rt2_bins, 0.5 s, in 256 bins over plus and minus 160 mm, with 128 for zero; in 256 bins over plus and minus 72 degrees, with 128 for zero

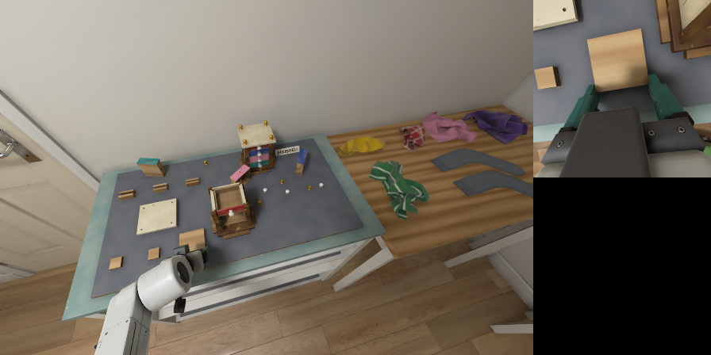R 757 346 32, 50 0 -86, 0 -100 0, 77. Base. Camera 514 176 681, 58 -15 -80, -26 -97 0

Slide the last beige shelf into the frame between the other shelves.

0 112 115 161 128 128 128 72 128 128 128
